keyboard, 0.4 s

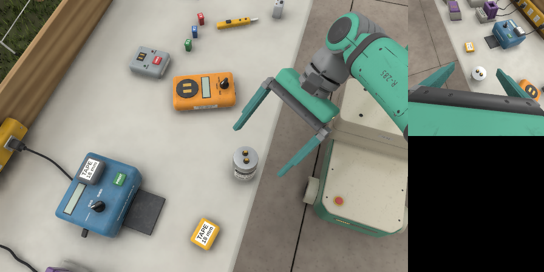R 86 627 263, -53 75 -39, -63 -4 77, 128. Camera 1670, -5 90 42, 100 6 0

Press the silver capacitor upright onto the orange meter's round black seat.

> a1 f20 w17 k3 e5
